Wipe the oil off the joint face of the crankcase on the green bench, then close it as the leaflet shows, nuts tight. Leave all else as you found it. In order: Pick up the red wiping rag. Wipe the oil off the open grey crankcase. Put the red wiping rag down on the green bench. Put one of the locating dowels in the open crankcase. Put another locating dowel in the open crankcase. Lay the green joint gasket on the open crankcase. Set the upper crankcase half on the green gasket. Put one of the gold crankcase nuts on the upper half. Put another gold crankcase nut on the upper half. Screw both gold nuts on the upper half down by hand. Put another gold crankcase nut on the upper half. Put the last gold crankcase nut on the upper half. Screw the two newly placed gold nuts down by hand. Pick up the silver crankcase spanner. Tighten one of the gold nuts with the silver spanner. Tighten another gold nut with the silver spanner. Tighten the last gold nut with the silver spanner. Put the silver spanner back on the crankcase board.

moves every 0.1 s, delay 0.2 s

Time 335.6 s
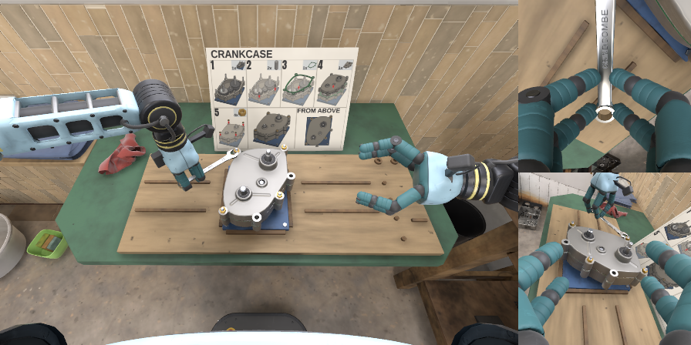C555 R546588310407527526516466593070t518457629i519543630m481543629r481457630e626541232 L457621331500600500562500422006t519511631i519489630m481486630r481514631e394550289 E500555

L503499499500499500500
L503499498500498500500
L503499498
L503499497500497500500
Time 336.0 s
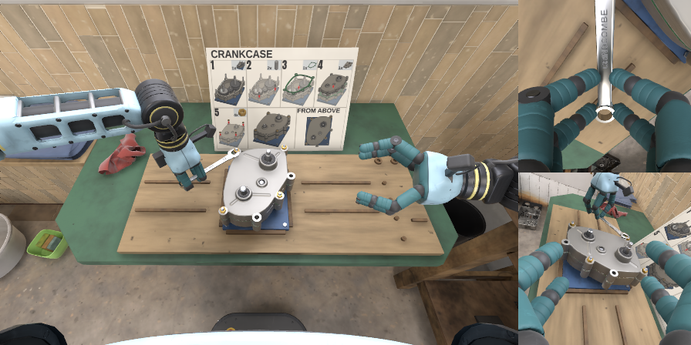C555 R546588310407527526516466593070t518457629i519543630m481543629r481457630e626541232 L457621331500600500563500422006t519511630i519489630m481486630r481514631e395550289 E500555

L504500497500497500500
L504500498500496499500
L503500498
L502499499501498500500
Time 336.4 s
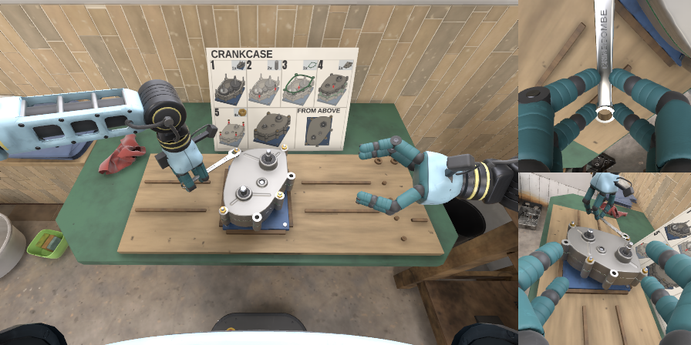C555 R546588310407527526516466593070t518457629i519543630m481543629r481457630e626541233 L459621330500600500566500425006t519511630i519489630m481486630r481514631e396550290 E500555

L501499499501499500500
hold
hold
L502499498500498500500
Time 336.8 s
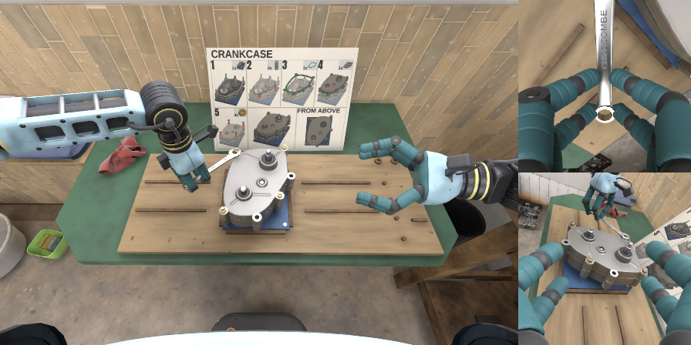C555 R546588310407527526516466593070t518457629i519543630m481543629r481457630e626541233 L459621330500600500567500426006t519511630i519489630m481486630r481514631e396550290 E500555

L504499497500495500500
L506499498500494500500
L506499499500495500500
L505500501500496500500
